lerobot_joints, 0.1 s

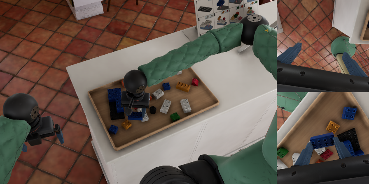R joints 83 8 -100 110 80 -81 -58, 536 209 83, -1 0 -100, 33 94 0, 56. L joints -53 70 61 137 86 -103 30, 406 560 230, 0 0 -100, 0 -100 0, 110. Torso joints 811. Base. Camera -48 359 1033, 58 -16 -80, -26 -97 1
{"right_j1.pos": 83.4, "right_j2.pos": 8.5, "right_j3.pos": -100.1, "right_j4.pos": 110.2, "right_j5.pos": 80.1, "right_j6.pos": -81.5, "right_j7.pos": -57.8, "right_grip.pos": 51, "left_j1.pos": -53.4, "left_j2.pos": 69.9, "left_j3.pos": 61.4, "left_j4.pos": 137.0, "left_j5.pos": 86.1, "left_j6.pos": -102.9, "left_j7.pos": 29.6, "left_grip.pos": 100, "t1.pos": 811.4, "forward.pos": 0.0, "left.pos": 0.0, "turn_left.pos": 0.0}

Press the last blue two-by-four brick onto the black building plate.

{"right_j1.pos": 82.7, "right_j2.pos": 6.4, "right_j3.pos": -98.8, "right_j4.pos": 105.5, "right_j5.pos": 80.1, "right_j6.pos": -82.4, "right_j7.pos": -44.0, "right_grip.pos": 42, "left_j1.pos": -53.3, "left_j2.pos": 69.9, "left_j3.pos": 61.5, "left_j4.pos": 137.1, "left_j5.pos": 86.2, "left_j6.pos": -102.9, "left_j7.pos": 29.6, "left_grip.pos": 100, "t1.pos": 811.3, "forward.pos": 0.0, "left.pos": 0.0, "turn_left.pos": 0.0}
